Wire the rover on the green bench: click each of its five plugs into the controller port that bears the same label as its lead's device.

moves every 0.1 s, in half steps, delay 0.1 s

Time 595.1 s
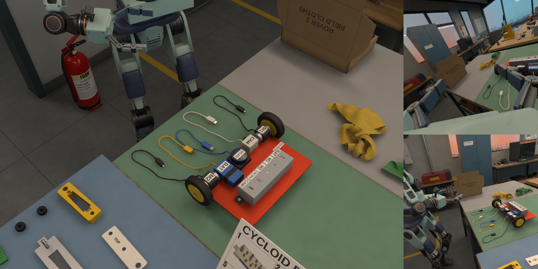C551 R455682502600508495494515401138e393604556

hold
B504502500
B513509500
B525517500
B535524500
B542529500
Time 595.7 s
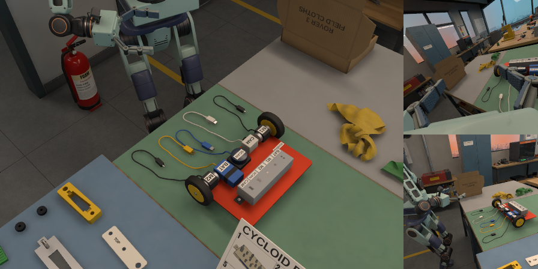C551 R462682498600508495493515401138e398604553

B543530500
B540528500
B534523500
B523515500
B510507500
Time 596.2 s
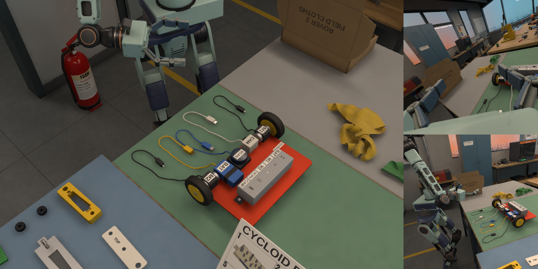C551 R485682485600508495494515401138e421604539

hold
hold
hold
hold
hold
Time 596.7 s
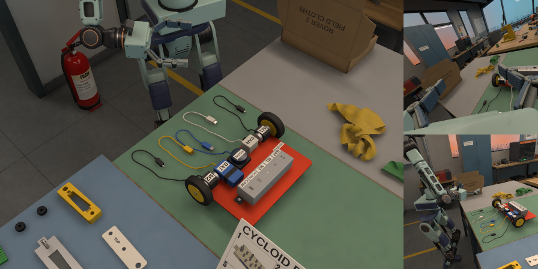C551 R486682484600508495494515401138e423604538

hold
R501502498
R504508495499502502500
R511516489500504504500e494506500
R518526482500508504500e489510500
R523534477500510506500e486514497
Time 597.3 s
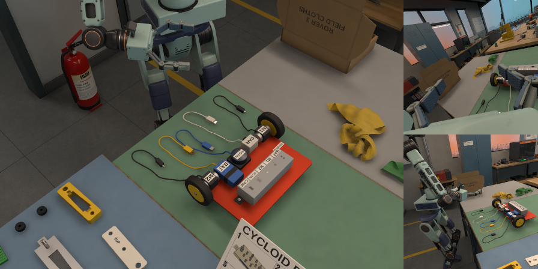C551 R487684483599510493491514401138e423605538

R527542472501512509500e484514498
R531550467501516513500e481516499
R533554466502518516500e480518501
R536558465504518517500e477522499
R534558464503518519500e477526499
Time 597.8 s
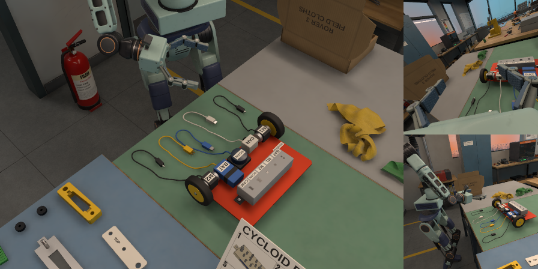C551 R496697475596520480477514404138e418610536

R535560469505520519500e476526501
R533560473506520522500e473528502
R528556479507520525500e472530504
R523554486507518525500e472530506
R518550492509518525500e471532507
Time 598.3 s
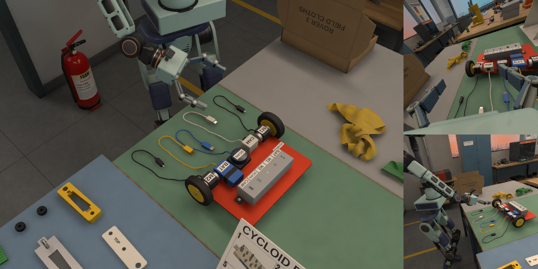C551 R505713467586539466459512410138e410618536

R513542499509516525500e473532508
R507536505509514525500e473532508
R500532511509512525500e475532509
R496528516509510525500e476530510
R492522520510508524500e479528509
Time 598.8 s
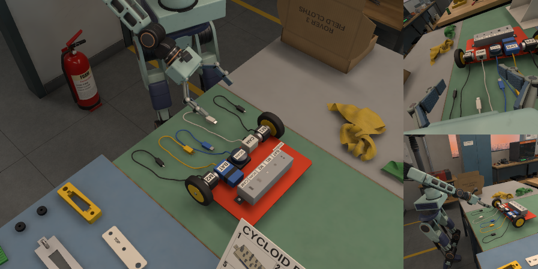C551 R507724469570560461446508416138e403628538

R486514518508508523500e481526509
R485514522509504521500e484524508
R485510522506504518500e488520508
R486506518505504515500e489516506
R485504515505502513500e491514505
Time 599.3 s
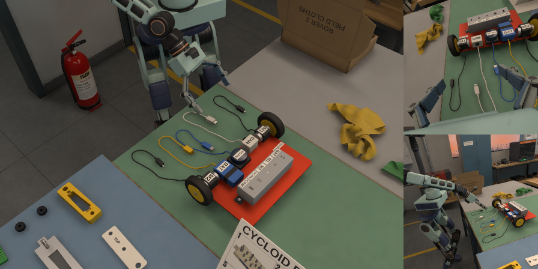C551 R503727474555574461440502420138e398635540

R488502512504502510500e494512504
R492502508e497508503
R498502504501500503500e498502499
Re501500498
R500500500
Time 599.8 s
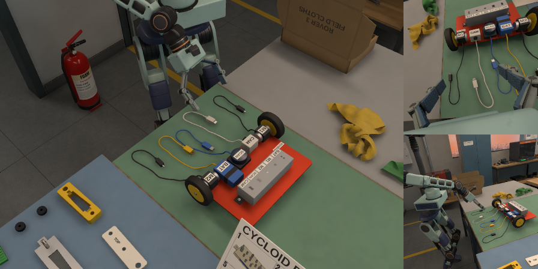C551 R501727477549579463439500421138e396638541

hold
hold
R499512502500500500460
R499526502500500500460
R498538504500500500460
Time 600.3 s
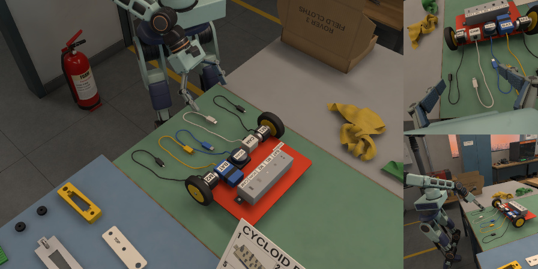C551 R501729477549579463439500421138e396638541

R498544504
R498548504e489554489
R497548503499500502500
R497542503499500502460
R499534502500500500460
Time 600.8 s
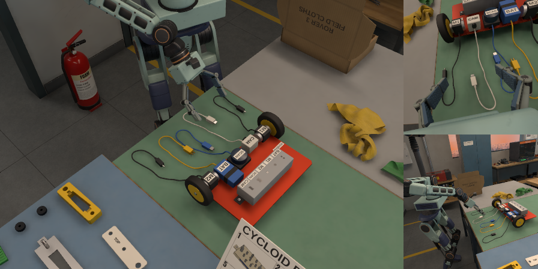C551 R500741478549579463439500420121e394650538

R499524502500500500460
R500514500500500500460
R500506500500500500460
R500502500500500500472
hold
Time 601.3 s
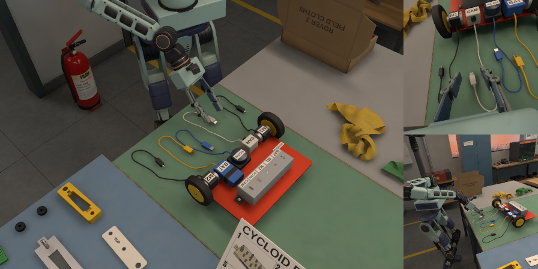C551 R500746478549579462440500420049e393656538

hold
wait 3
R493510506502502501492
R489522511
R489528511
R491526507
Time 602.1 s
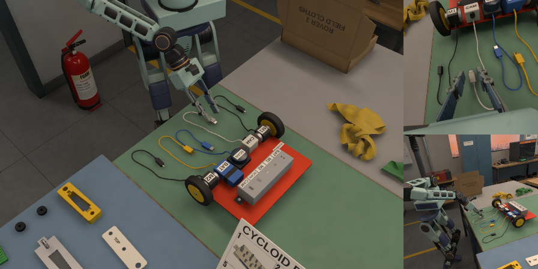C551 R499748479549579463439500421034e392657539

R494518504e495520507
R497512503e498518504
hold
hold
R501500498500500500466
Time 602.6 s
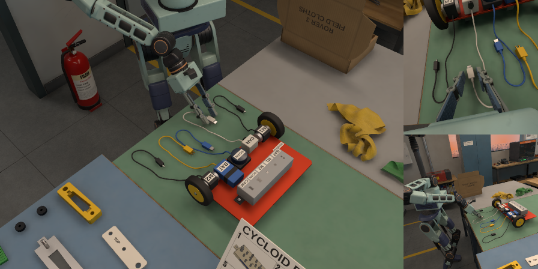C551 R498752480549579463439500421034e391662540

hold
hold
hold
hold
hold
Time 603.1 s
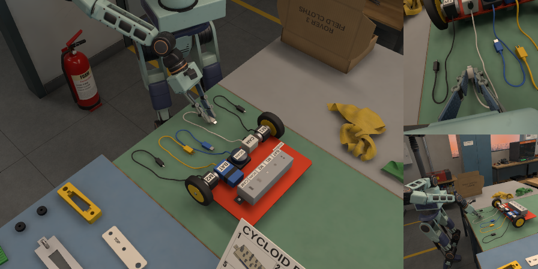C551 R498752480549579463439500421017e391662540

hold
hold
R503486499499494508500
R503472497498488516500
R506456492499484523500
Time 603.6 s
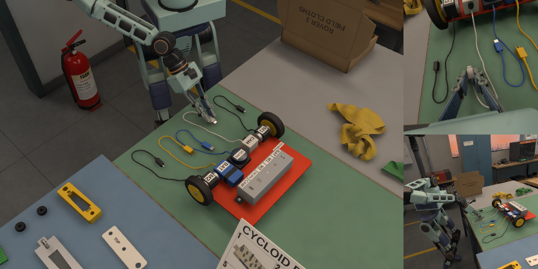C551 R498751480548580463440499420017e392660539

R508444486499482528500e561380452
R512434477500480532500e577374454
R516432467497478533500e583388461
R519434460498478532500e581410466
R521438455498478532500e577434467
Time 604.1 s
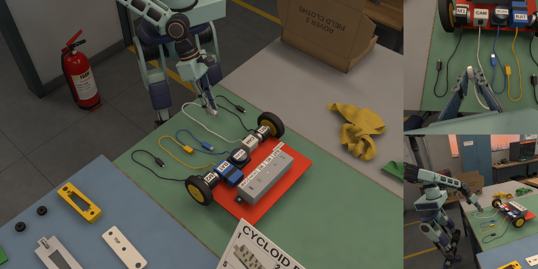C551 R500737475531590468457483411017e409630527

R522444451498478532500e573456465
R524448447498480532500e572470463
R524454443498480532500e571480458
R524460441496480531500e574488457
R525464439495478533500e576494458
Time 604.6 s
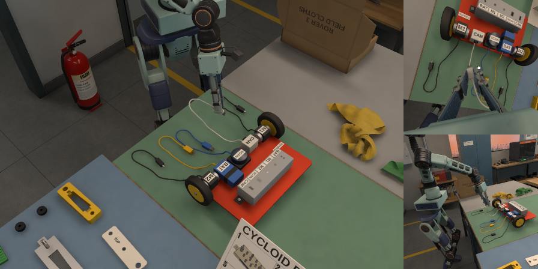C551 R506722461509595471483473405017e428618518

R526466437495478533500
R527470435498480532500
R527474435498480532500
R526480437495480533500
R527482435495478533500
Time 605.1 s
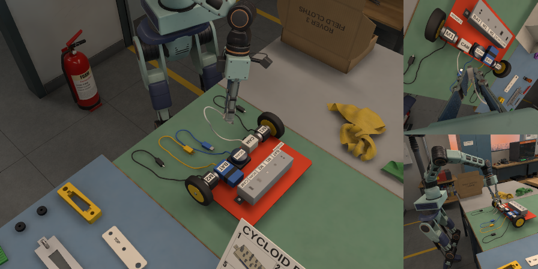C551 R513713444487594469511471405017e450619507

R527484433495478533500
R526488433496478531500
R526492433496478531500
R526496433495478533500e580544479
R526502431495478533500
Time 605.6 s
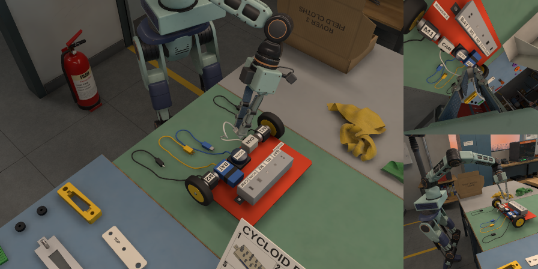C551 R521709426467587463538476411017e473626499

R526508433495478533500
R525512435493478532500
R523520434493478532500
R520526441496478531500
R516532450496478531500
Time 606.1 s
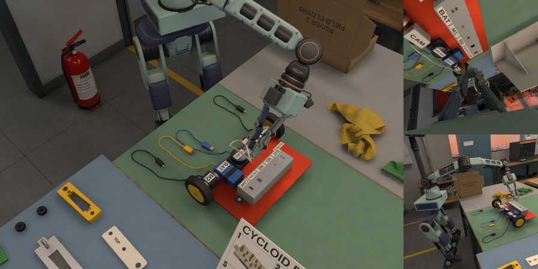C551 R528711409451573452560489421017e496641497

R512534462496480526500
R509534473496484520500
R502524484
R501514492499496502500
R499506497
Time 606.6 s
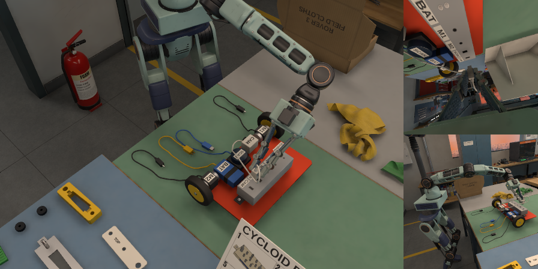C551 R531719400445561443572501431017e508654497

hold
hold
hold
hold
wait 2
R495512496
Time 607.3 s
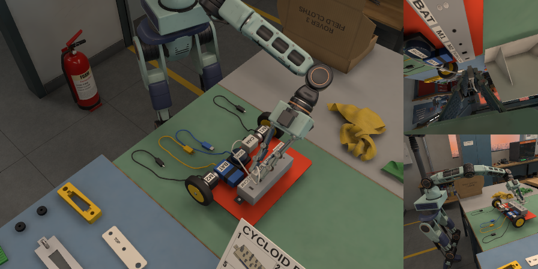C551 R531720399445561443573500431017e507654497

R490522492
R490528492501500503500
R495526496
R498522499
R500514500
